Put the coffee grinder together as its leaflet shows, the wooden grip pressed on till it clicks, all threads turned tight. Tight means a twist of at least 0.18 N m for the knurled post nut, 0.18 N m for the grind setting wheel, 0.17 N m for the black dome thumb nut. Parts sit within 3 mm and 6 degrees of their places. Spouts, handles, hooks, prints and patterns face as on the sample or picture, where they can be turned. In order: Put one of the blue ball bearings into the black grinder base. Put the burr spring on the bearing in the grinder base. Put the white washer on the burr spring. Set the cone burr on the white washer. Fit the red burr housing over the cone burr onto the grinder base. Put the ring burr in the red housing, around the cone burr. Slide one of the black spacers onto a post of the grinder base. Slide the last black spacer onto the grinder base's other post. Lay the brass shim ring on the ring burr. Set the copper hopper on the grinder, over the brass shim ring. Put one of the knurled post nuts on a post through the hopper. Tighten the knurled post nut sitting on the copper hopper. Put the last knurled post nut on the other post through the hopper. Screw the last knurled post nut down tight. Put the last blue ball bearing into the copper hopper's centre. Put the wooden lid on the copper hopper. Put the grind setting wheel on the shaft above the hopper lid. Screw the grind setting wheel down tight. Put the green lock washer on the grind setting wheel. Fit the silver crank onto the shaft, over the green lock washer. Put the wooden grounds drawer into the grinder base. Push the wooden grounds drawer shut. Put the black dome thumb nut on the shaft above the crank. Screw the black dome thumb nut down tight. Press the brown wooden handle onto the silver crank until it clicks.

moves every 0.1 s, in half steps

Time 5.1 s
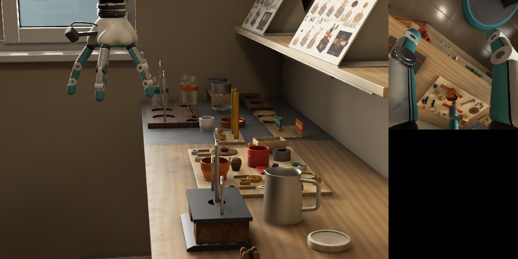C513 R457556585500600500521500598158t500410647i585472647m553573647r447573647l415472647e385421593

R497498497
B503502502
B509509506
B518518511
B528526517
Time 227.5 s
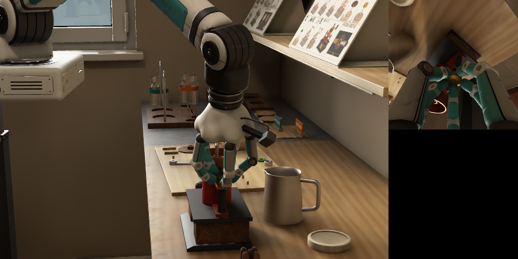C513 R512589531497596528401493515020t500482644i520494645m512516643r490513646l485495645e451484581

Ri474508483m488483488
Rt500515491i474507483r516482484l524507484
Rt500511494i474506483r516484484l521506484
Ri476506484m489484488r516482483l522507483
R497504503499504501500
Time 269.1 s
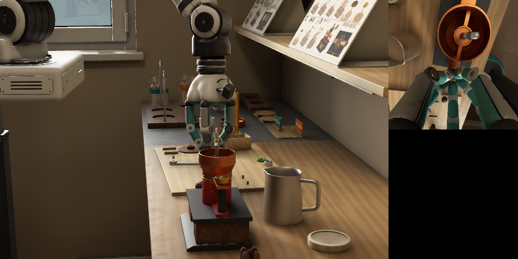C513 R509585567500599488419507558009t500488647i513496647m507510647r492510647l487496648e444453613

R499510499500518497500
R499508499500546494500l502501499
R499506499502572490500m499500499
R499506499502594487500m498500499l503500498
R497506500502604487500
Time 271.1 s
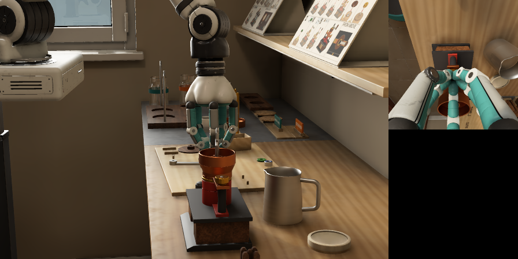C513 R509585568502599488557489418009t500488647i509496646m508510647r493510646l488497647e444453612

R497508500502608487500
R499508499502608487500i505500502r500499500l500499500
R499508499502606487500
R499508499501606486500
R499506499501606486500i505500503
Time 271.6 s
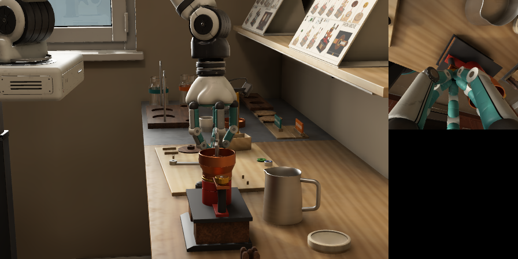C513 R509585568501599488461489409009t500488647i511496646m508511647r493511647l490497645e444453612

R499506499502606487500l499499502
R499508499502606487500l498499502
R497508500501606489500r499499500
R497508500501606489500i498500499l498498502
R497508500501594489500i497500498
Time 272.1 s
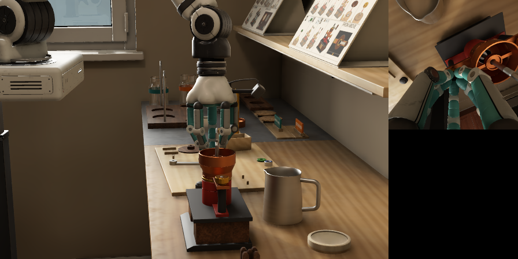C513 R509585567500599488402498482009t500488647i515496649m508510647r494510646l490497646e445453612

R497508500501574489500i497500498l497498502
R497508500500546494500r497498501
R497508500500520497500
Rl496498502
hold
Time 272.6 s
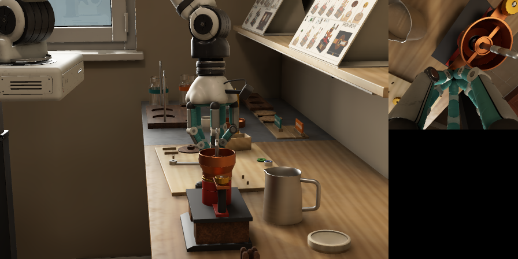C513 R508585567501599488402503519008t500488647i513496647m508510647r494509646l490496646e444453612

Rr496499501
R500502500
R500494500
R499490501500486503500l496499503
R497490500498464504500r500501500l500501500
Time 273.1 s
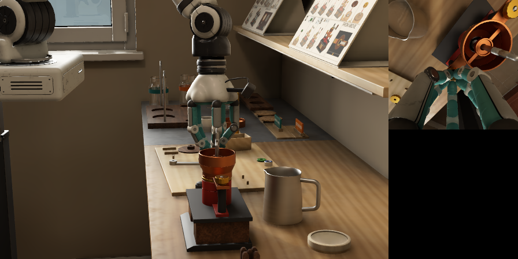C513 R509584567500599488401502510009t500488647i513496647m507510647r491509647l486495649e444453613

R497494500498438507500r502501500l502501499
R497496500499414511500l503501498
R497498500498400513500
R497500500499396511500
R499500501499396511500
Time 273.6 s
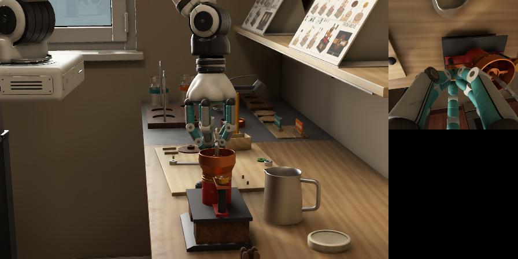C513 R509584567501599488428492431009t500488647i513496647m508510647r492510647l487496647e443452613

R499498499498398513500
R497498500498398513500
R499498501498396513500
R499498501498396513500
R497498500498396513500
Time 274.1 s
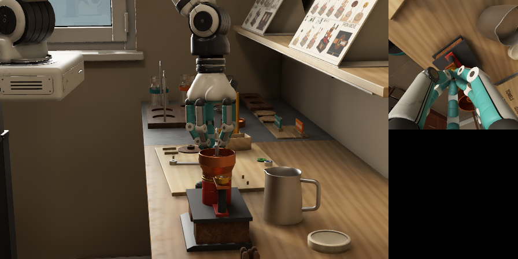C513 R509584567501599487519487403009t500488647i513496647m508510647r492510647l487496647e443452613

R497500500499396514500
R499500499499396514500
R500498500498396513500
R499498501499398511500
R496500501498398513500
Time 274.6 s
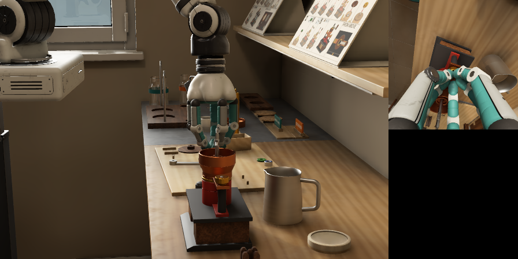C513 R509584567502599488592494462009t500488647i513496647m508510647r492510647l487496647e443452613

R497500500498396513500
R499498501498396513500
R500498500498396513500
R499498501499396514500
R497500500499396514500
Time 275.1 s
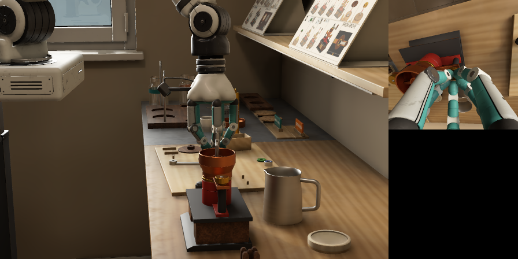C513 R509584567501599488582506557009t500488647i513496647m508510647r492510647l487496647e443452613

R497500500498396513500
R497498500498398513500
R499498501498398513500
R499498501499396511500
R497500500499396511500
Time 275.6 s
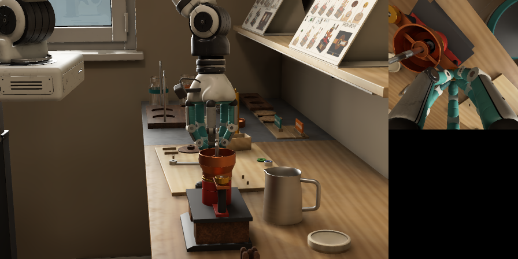C513 R509584567501599488497512599009t500488647i513496647m508510647r492510647l487496647e444452613

R497498500498396513500
R499498501498396513500
R500498500498404513500
R497500500498424510500
R497502500500448506500
